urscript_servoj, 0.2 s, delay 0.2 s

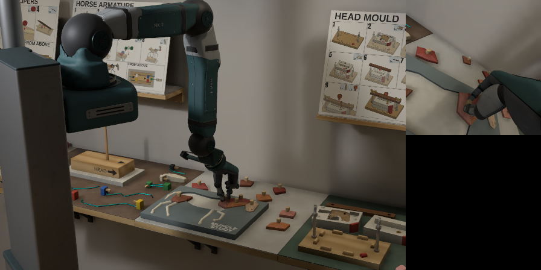R joints -12 82 102 -41 2, 520 119 42, 1 2 -100, 98 19 1, 2, tips 15 33 124, 16 56 126, 6 43 72. Torso joints 968. Camera -473 -1338 820, 50 80 -31, 84 -54 -2
servoj([-0.2173, 1.4249, 1.7738, -0.7173, 0.0364])
rq_move(249)
set_thumb([0.015, 0.033, 0.124])
set_index([0.016, 0.056, 0.126])
set_middle([0.006, 0.043, 0.072])
set_torso([0.968])

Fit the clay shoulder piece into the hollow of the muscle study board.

servoj([-0.2182, 1.4261, 1.7722, -0.7170, 0.0369])
rq_move(244)
set_thumb([0.015, 0.031, 0.124])
set_index([0.016, 0.058, 0.126])
set_middle([0.006, 0.043, 0.071])
